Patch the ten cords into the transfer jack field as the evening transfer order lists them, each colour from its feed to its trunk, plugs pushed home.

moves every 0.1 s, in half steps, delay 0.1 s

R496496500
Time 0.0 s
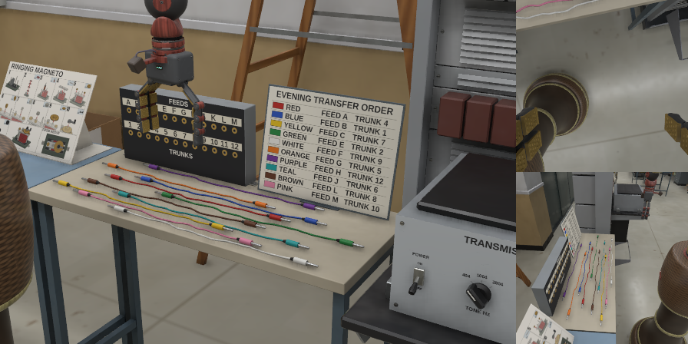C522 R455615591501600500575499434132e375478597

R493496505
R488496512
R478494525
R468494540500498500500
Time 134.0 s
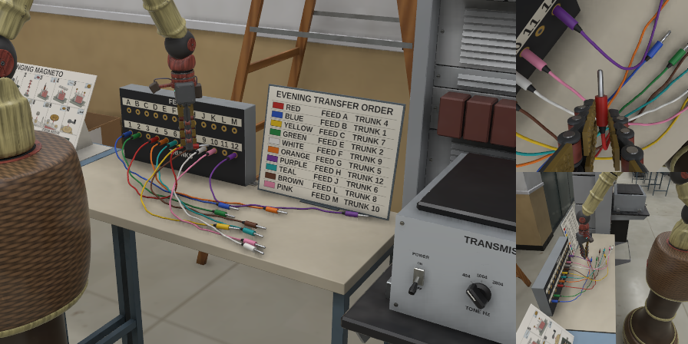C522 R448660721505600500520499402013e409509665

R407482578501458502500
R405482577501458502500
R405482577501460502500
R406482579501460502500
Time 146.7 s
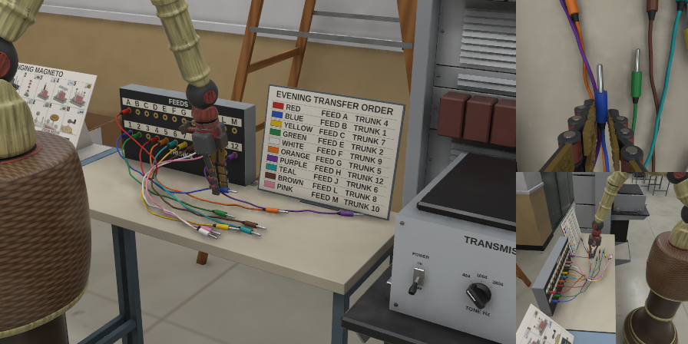C522 R471682696512598513451517415012e427523655

R449402544496470502500
R435422561495460502500
R422446576493450503500
R413462584495444502500
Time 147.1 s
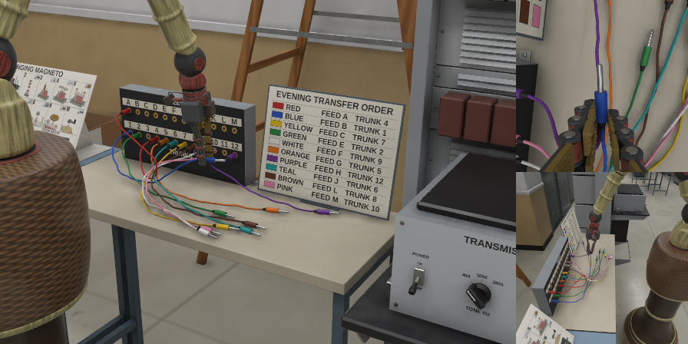C522 R460664706509599513471515405012e416509655

R405470588495442502500
R403468588495442502500
R398468582493440503500
R382462580493436505500
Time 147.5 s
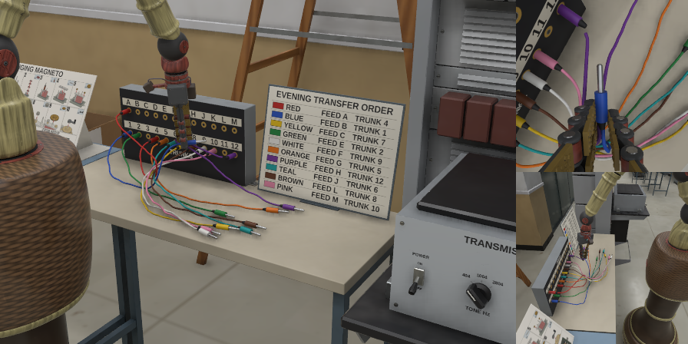C522 R446660725506599509507509401012e405507663

R362452583497432508500
R476488495503504501500 B500500500
hold
R470488502
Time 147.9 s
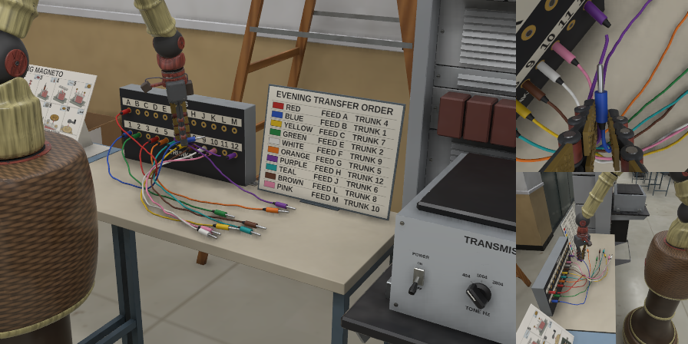C522 R446661727511599506515504401012e401507666

hold
hold
R472484501
R472484501
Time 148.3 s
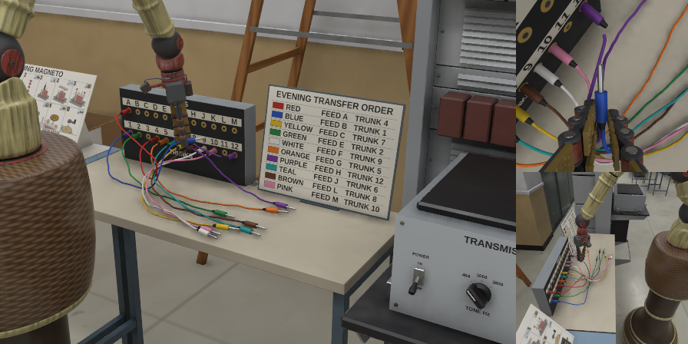C522 R446661727511599505514504401012e401509667

R472486501
R474486500
R475488502
R477488502
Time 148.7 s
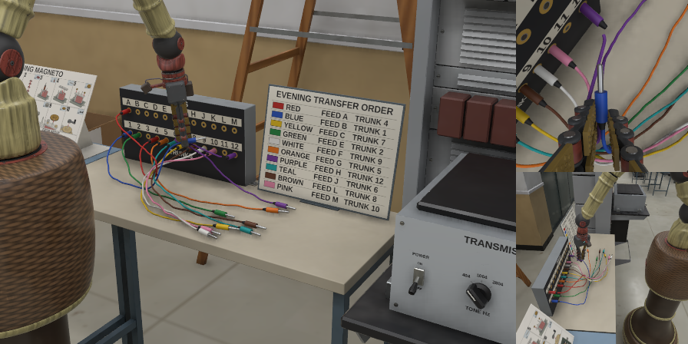C522 R446661727511599506514504401012e402509667

R477488502
R477486502
R478488501
hold
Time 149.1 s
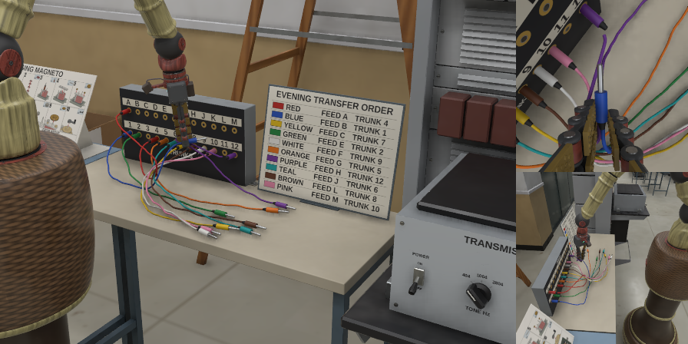C522 R447661727510599506515504401012e403509667

R475488502
R470486507502492505500
R464486512501488508500
R457486517501486508500
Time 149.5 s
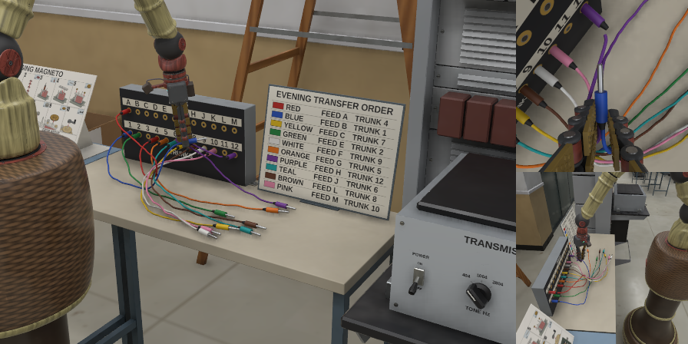C522 R447661728510599506516504401012e403509667

R452484521501484508500
R447482523501482508500
R441480526502480510500
R492494497500502500500 B500500500
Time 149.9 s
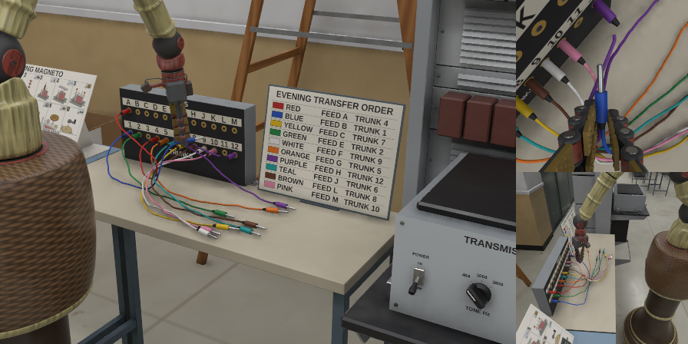C522 R445661730510599504522502402012e401510669

R496494495502506499500
hold
hold
hold
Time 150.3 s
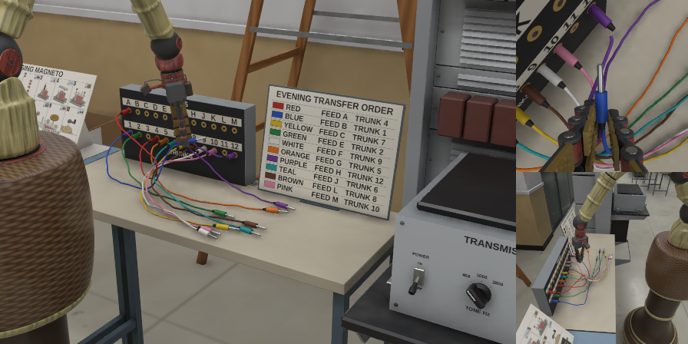C522 R446662729514599502518500402012e401511670

hold
hold
hold
R473486508502492505500
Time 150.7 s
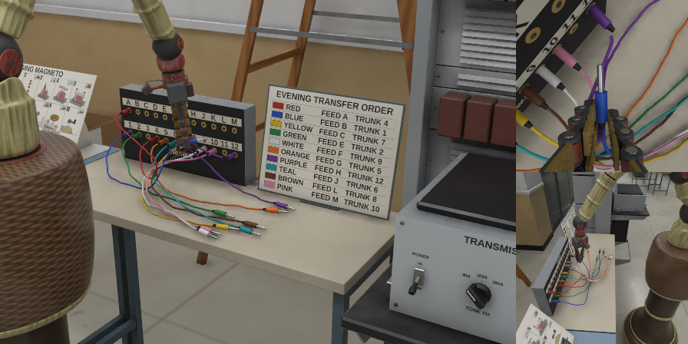C522 R447662729513599502518500402012e402512670

R468486512503490507500
R462486517503488507500
R455484522501486508500
R450482524501484508500
